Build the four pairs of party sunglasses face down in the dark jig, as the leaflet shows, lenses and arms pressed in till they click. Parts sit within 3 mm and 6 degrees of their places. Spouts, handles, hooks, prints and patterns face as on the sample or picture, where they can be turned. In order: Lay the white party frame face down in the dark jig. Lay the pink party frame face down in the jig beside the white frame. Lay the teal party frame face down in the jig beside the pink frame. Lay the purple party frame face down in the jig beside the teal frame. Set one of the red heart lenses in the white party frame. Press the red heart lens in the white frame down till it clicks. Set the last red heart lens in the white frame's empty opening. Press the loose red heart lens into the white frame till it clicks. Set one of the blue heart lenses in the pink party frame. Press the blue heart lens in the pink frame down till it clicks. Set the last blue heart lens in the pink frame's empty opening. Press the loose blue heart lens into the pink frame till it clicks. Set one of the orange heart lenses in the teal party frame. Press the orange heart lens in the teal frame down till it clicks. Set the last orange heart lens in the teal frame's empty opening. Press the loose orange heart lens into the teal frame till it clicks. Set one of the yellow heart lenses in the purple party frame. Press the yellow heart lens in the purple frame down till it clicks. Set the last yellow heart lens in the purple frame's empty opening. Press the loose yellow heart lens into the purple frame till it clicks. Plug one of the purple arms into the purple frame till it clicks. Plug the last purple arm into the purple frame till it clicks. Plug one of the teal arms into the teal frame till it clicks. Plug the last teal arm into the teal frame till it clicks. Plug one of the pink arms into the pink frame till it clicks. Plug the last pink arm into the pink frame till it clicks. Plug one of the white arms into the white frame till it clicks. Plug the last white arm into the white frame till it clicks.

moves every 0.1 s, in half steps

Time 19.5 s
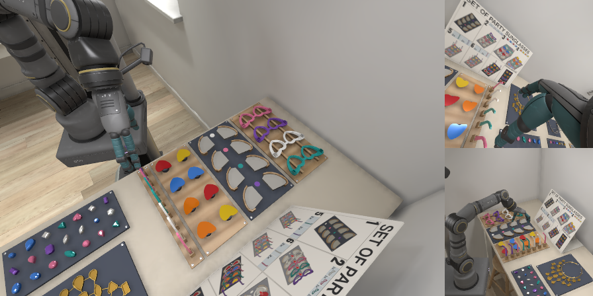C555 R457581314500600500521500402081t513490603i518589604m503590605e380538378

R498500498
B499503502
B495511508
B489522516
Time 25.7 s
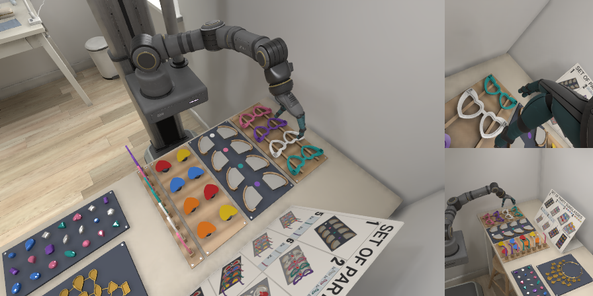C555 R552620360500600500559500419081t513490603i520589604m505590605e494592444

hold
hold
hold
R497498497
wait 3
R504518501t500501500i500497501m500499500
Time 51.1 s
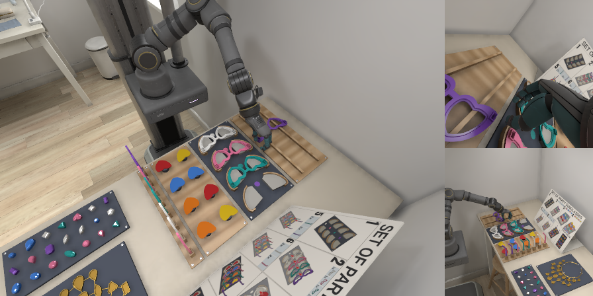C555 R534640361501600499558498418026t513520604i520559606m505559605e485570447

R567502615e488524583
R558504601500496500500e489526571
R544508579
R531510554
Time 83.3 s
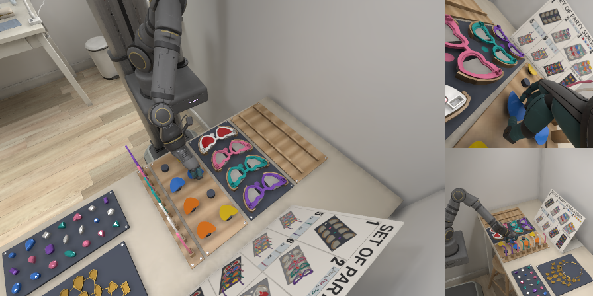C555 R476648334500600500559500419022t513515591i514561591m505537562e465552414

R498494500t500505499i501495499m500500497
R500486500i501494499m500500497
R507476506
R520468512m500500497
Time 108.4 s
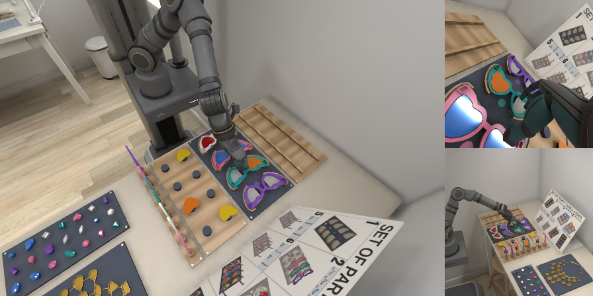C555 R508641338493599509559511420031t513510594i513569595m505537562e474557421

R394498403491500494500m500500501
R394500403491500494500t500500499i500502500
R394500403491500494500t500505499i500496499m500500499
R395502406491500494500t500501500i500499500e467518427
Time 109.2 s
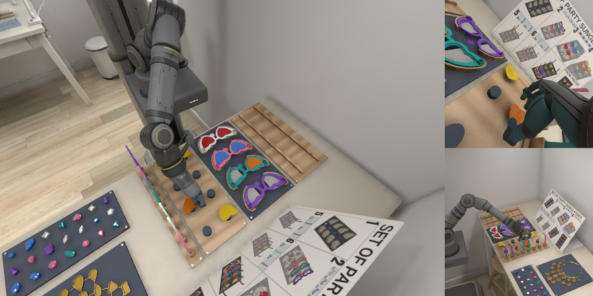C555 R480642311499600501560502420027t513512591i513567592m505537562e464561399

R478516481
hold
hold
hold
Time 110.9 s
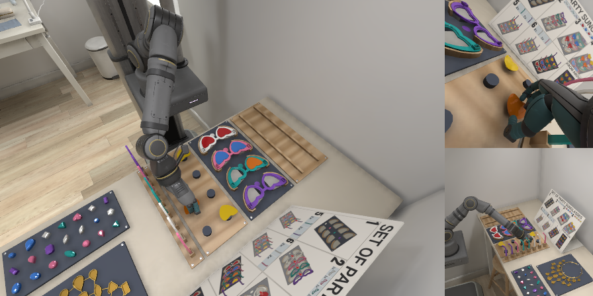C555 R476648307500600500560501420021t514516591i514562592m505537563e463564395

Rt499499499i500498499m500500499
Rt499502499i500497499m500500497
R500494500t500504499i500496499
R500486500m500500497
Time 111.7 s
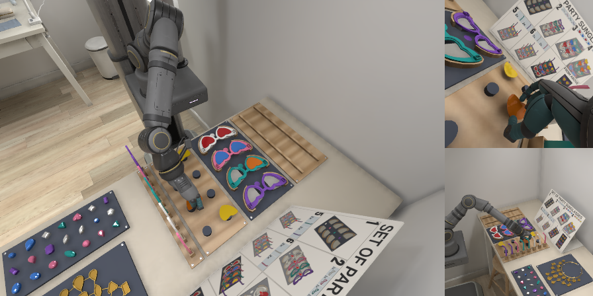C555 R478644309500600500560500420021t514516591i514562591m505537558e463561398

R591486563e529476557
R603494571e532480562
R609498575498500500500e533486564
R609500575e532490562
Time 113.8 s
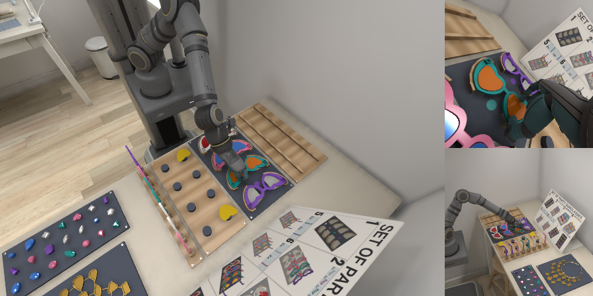C555 R511647332500600500563499422022t513515591i514561592m505538553e473558414

Rt500498500i501502500
Rt499497500i500503500
Rt500498500
hold
Ri500502500
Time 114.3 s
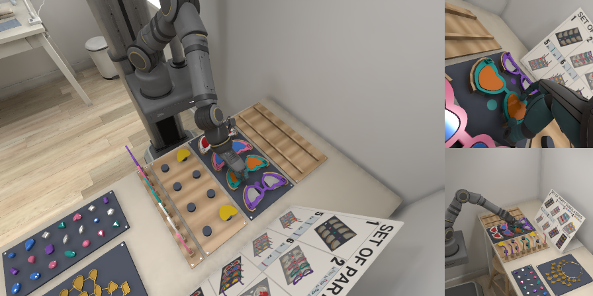C555 R511648332501600500563499422025t513513591i514563592m505538554e472558414

Rt500498500i500504500
R498496498t499494501i499509500m500499503
R498490500502500502500t500497500i499506500m500499504
R492476507507502506500t499493503i498508503m500500505
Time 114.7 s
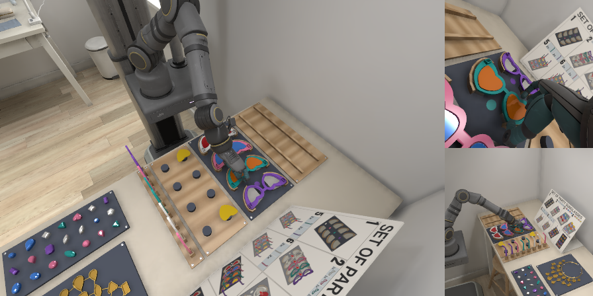C555 R511647332500600500563500422032t513509592i513571592m505537557e473558414

R486466517512504509500t500492508i499509510m500500505
R475466531517506514500t500491510i500508510
R465472539521508517500m500499503
R470484533
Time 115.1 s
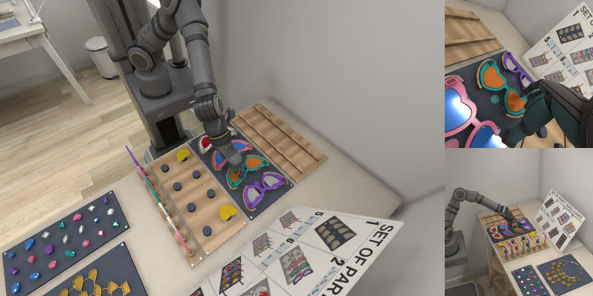C555 R507642337493599509560511421046t513500601i513580602m505537562e473557418

R480492518510504508500i500500501
hold
hold
hold
hold
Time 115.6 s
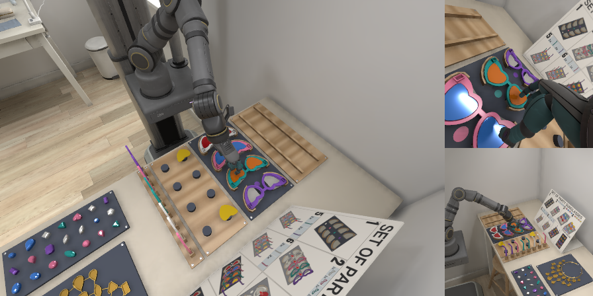C555 R505641339491599512558515420046t513500602i513580603m505536562e473557420

R500506500
R500514500
R500520500
R498524500
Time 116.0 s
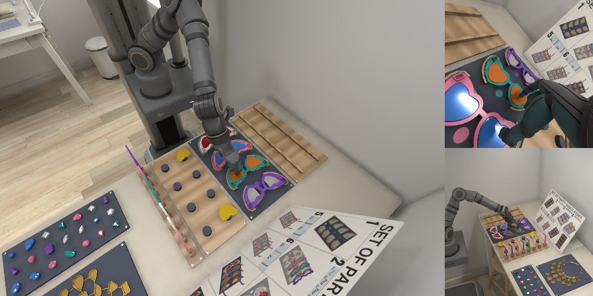C555 R505643339491599512558515420046t513499602i513579603m505536562e474557420

R498526502
R498530502
R498530502
Ri500501501
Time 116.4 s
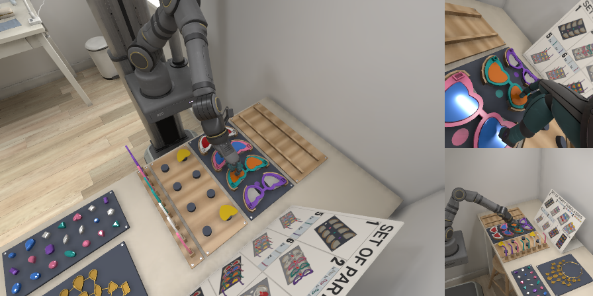C555 R505644339493599510559512420045t513499602i512579602m505536562e473557419

R498528502
hold
Ri501502502
Ri501503502
R497524503
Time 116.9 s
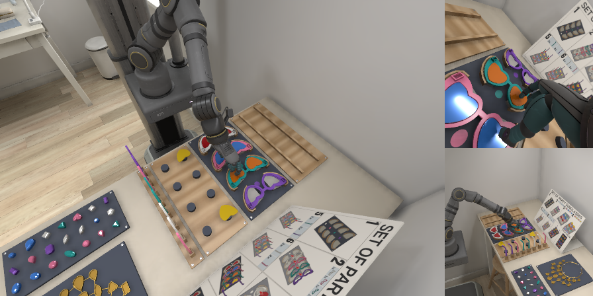C555 R505644338494599509559511420045t513500602i513577603m505536562e473556419

R497508503i501504501
R496492499t500501498i500500497e509508506
R496486479505498503500t500506493i500493490e510512494
R494482450502498500500t500512489i500489488
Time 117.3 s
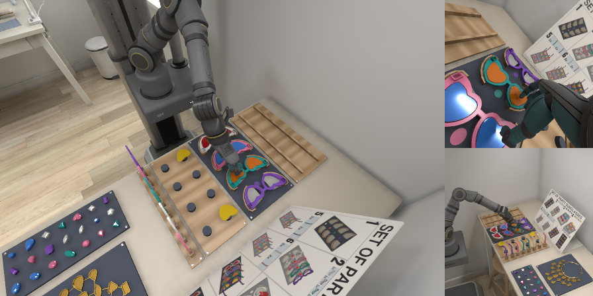C555 R505643337492599511559513420039t513503598i513573598m505536562e473557419

R489484416495498497500t500509494i500494496
R487492389491498494500t499504499m500500499
R487498372490498492500t499499498i500498498m500501500
R485500368488498491500t500501497i500498496
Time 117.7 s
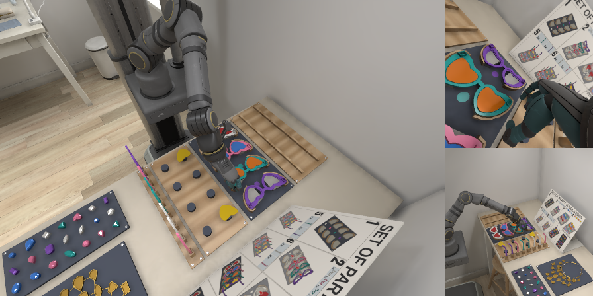C555 R504641323494600507560509421031t513509594i513569595m505536562e474562409

R486506376488498491500m500500501
R488510393490498492500t500500499i500502500
R491516420491498492500t500504499i500498499m500500499
R493518447t500501500i500499500m500500499
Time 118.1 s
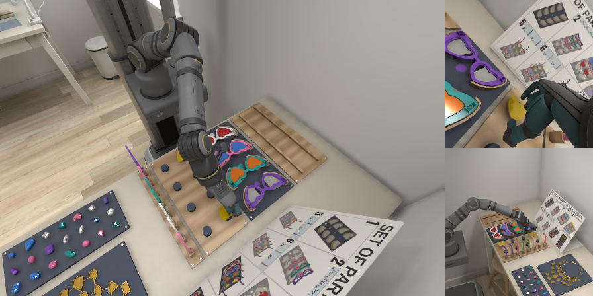C555 R502643304499600502561502421028t513512591i513567591m505537562e472571396

R496514471m500499500
R499508487497500497500m500500501
hold
hold
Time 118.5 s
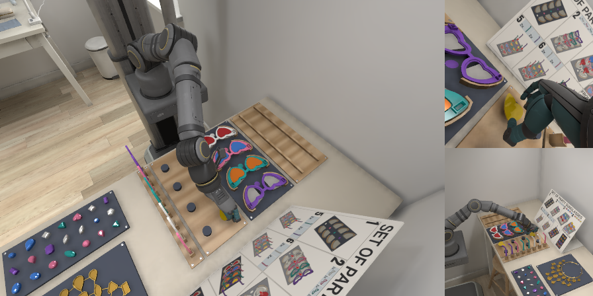C555 R502644302500600500561500421028t513512591i513567592m505537563e471574394

R498500500
hold
hold
R498508498
R498516498
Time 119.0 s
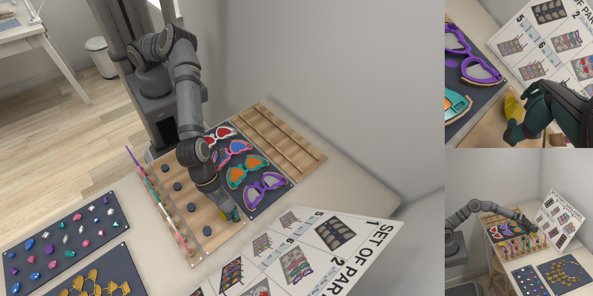C555 R502645301500600500561500421028t513512591i513567592m505537563e470573393

R498518498
R500516500
R500510500
hold
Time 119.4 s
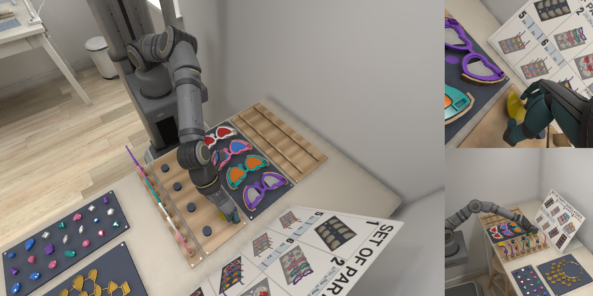C555 R502648301500600500561500421028t513512591i513567592m505537563e470575393

R498502500
Rt500503500i500497500
Rt501505500i501495500
Ri501495500
Ri501495500
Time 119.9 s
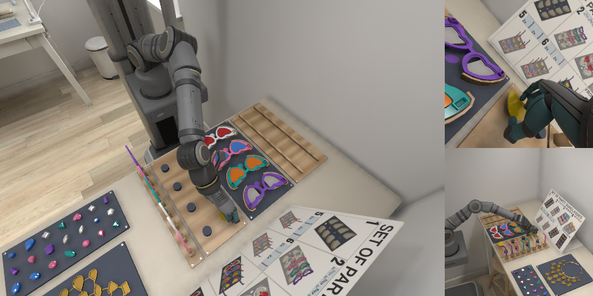C555 R502648301500600500561500421023t513515591i513564592m505537563e470575393

Rt500501500i500497500
Rt500499499i500498499m500500499
Rt499502499i500497499m500500497
R500494500t500502499e507504506
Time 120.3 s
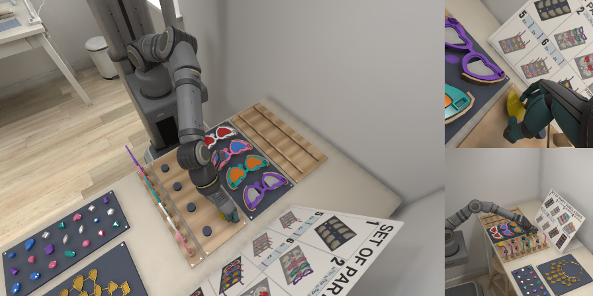C555 R502648301500600500561500421022t513515591i514561591m505537562e470575393

R500486500t500505499i501495499m500500497e507500508
R507476506m500500497
R518468512500502500500t500505499i501494498
R543470530m500500497
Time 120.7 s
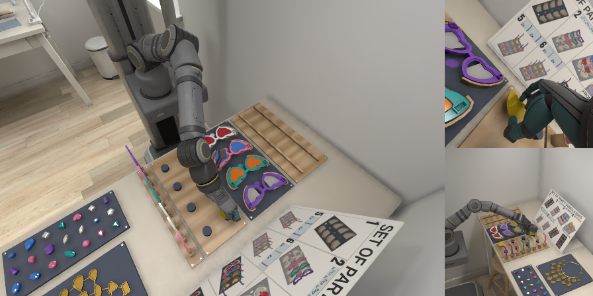C555 R503645302500600500561500421021t514515591i514562592m505537558e472574394

R568476547
R589486562
R601492571500502500500m500500498
R609498575
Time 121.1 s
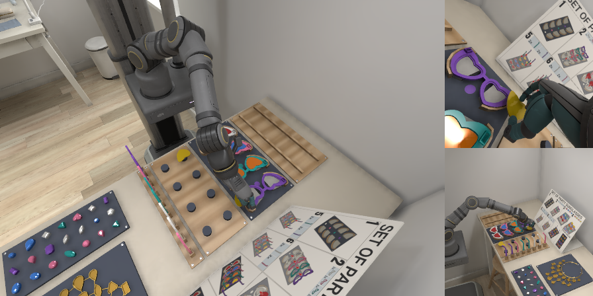C555 R513642309500600500561500421021t514515591i514562592m505537556e476572401

R609500575500502500500e547514559
R600504569m500501498
R587508562
R564512544
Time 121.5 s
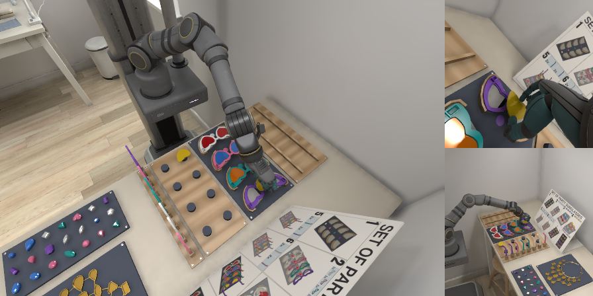C555 R530642321500600500560500420022t514515591i514562592m505537554e483574410

R543514530
R523512517500502500500
hold
R503502503
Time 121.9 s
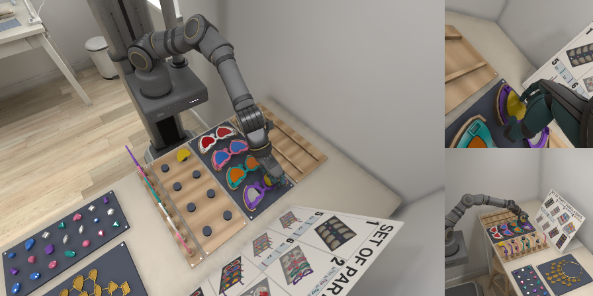C555 R537645326500600500559500420022t514515591i514562592m505538553e485576413

hold
hold
hold
R497508497500494498500t500506498i501493498
R497514495503492497500t500507498i501492498
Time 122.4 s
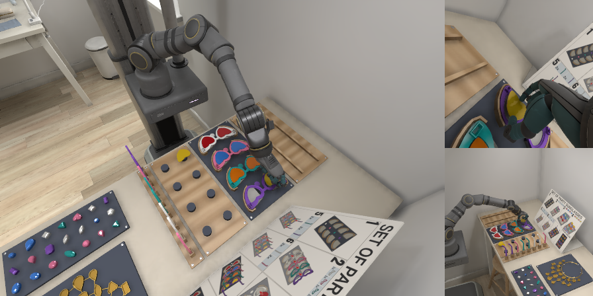C555 R537645326500600500560500420022t514515591i514562592m505538553e485576412

R497518495503492497500
R497514497t500505498i501494498
Rt500502499i500498499
Rt500499500i500501500
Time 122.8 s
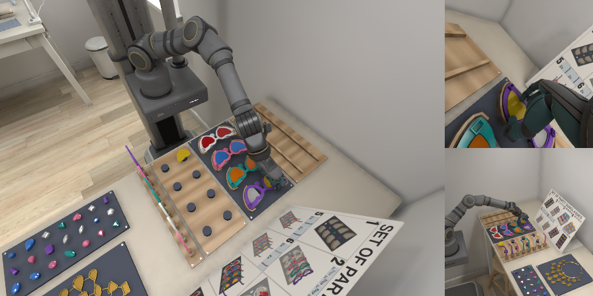C555 R537647326501600501562500422022t514516591i514562592m505538553e484576410

Rt500498500i500501500
Rt500497500i500502500
Ri500503500
Ri500503500
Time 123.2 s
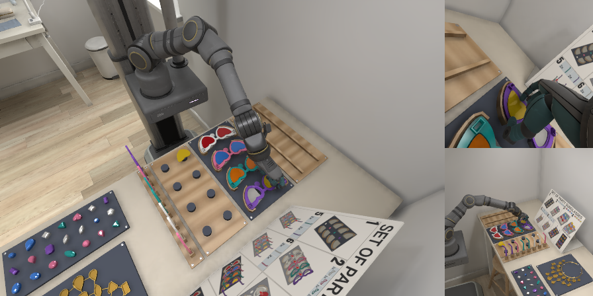C555 R537648326501600501562500422025t514513591i514563592m505538553e484576410

R498496500t499494501i499509501m500499503
R498490500t499499500i499506500m500499504
R494478507505502505500t499495503i499511503m500499506
R488466518512504511500t500492508i500511509m500500505
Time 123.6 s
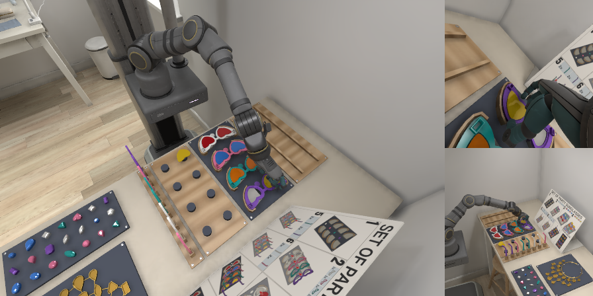C555 R537646326501600502562501422032t513510592i513571593m505537557e484576411

R476464534517506516500t500490510i500509510m500500505
R470472545521506519500
R474482537
Rt500498501i500499501m500500501
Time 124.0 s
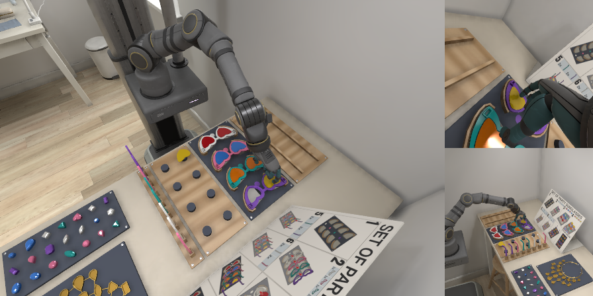C555 R533642332493599511559513421046t513500601i513581602m505537562e484573414

Rt500499501
hold
hold
hold
R500508498
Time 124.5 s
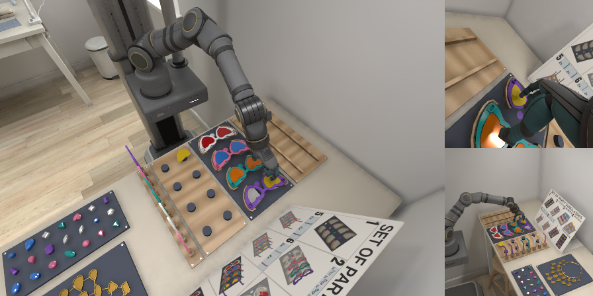C555 R532641333491599512559515421047t513499602i513580603m505537562e484573415

R501514496
R501522496
R500526498502502500500
R498528500
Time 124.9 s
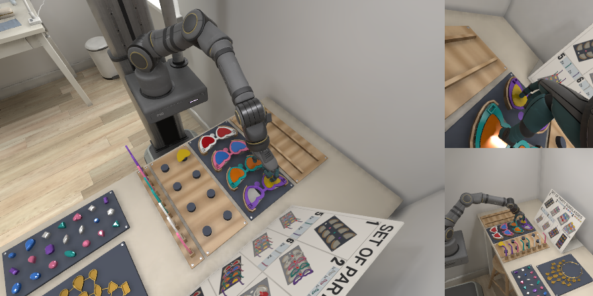C555 R533643333492599511559514420046t513499602i512579603m505537562e484574414

R498534500
R498534502503500503500
R496532501
Ri501503501
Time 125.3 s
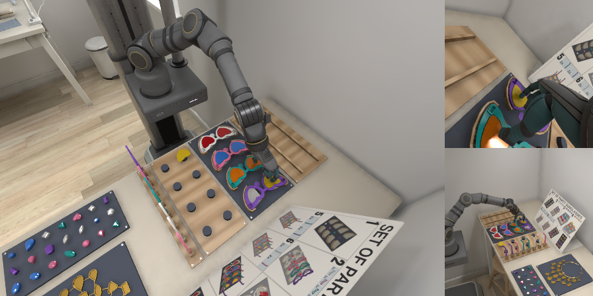C555 R533644333494599509559511420045t513499602i512577602m505537562e484574414

hold
R496530501
Ri501504502
R496526501i501505502
R495508503i501506501e506514499
R493492505t500501498i500501497
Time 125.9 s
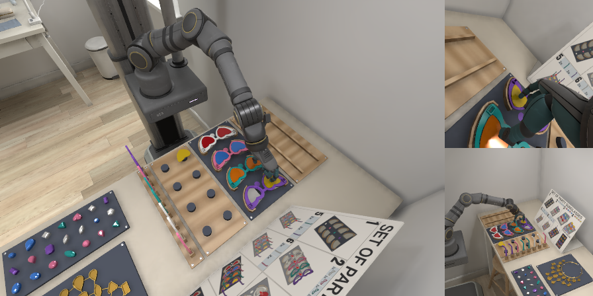C555 R533643333494599509559511420045t513499602i513577604m505537562e484574414

R474486509507500506500t500506493i500494490
R450484516503500503500t500512488i500489488
R415482523498500500500t500510493i500493495
R391490532497500497500t500503499i500499501m500500499
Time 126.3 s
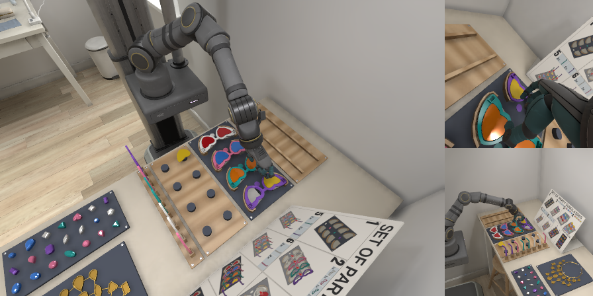C555 R526641334492599511559513420031t513509593i513569593m505537562e483569417

R375496537495500497500t500498499i500500498m500500501
R368500541495500497500t500501497i500498497
R366502541495500497500t500502496m500500501
R366502541495500497500t500502498i500502500e411424516
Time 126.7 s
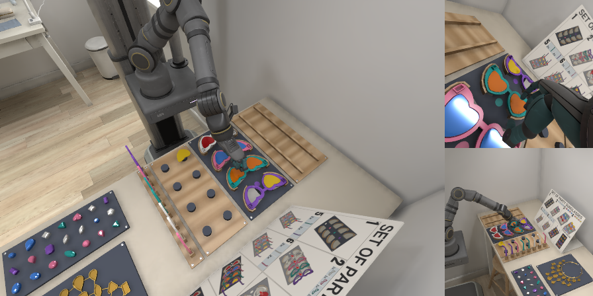C555 R507641340495600507559509420030t513510591i513568592m505537563e472555422

R366502541495498497500t500503499i500498499m500500499e402430510
R366502541495498497500t500501500i500499500e394438508
R366502541495500497500i500498499e386444506
R371504540495500497500e388454509
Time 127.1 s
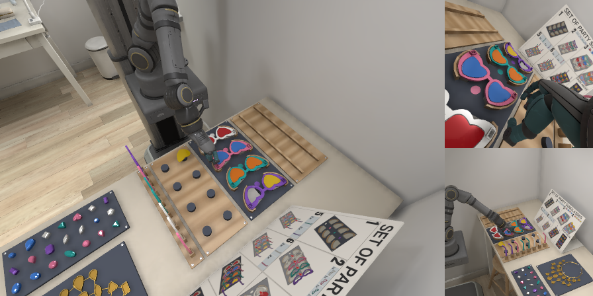C555 R486641346498600504559504420027t513512591i513567592m505537562e455544423

R382508536495500497500e402468510
R397512531495498497500e425480508
R426518523
R450520514
